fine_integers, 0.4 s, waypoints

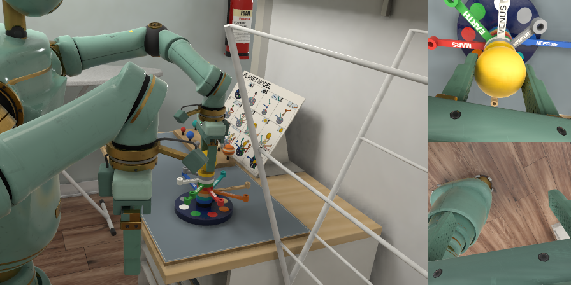R 338 -367 245, 0 0 -100, 0 -100 0, 110. L 513 107 154, -1 1 -100, -12 99 1, 51. Base. Camera 353 -890 601, 16 92 -36, 99 -15 7
33793,-36682,24478,-31406,3,-30,11000,51340,10732,15394,1898,-31268,-90,5125,0,0,0

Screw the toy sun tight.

33774,-36659,24492,-31407,4,-28,11000,51283,10700,15341,-11482,-29164,142,4135,2,-8,1
